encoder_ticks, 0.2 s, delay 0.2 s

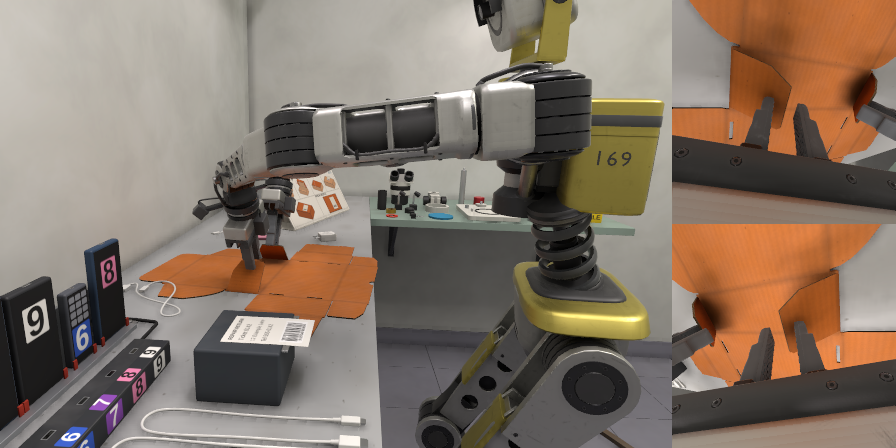R joints 73 28 -78 55 97 -77 16, 568 -162 63, -4 38 -92, 10 -92 -38, 24. L joints 83 9 -102 57 107 -58 48, 553 -25 61, 4 -38 -92, 10 -92 38, 24. Torso joints 392. Base. Camera 140 786 354, 26 -94 -23, -96 -28 2
2874,2372,1164,2673,3151,1167,2231,24,2994,2150,888,2695,3261,1392,2597,24,392,0,0,2048

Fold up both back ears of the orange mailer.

2826,2352,1189,2607,3213,1201,2148,24,2925,2161,928,2674,3277,1460,2525,24,392,0,0,2048
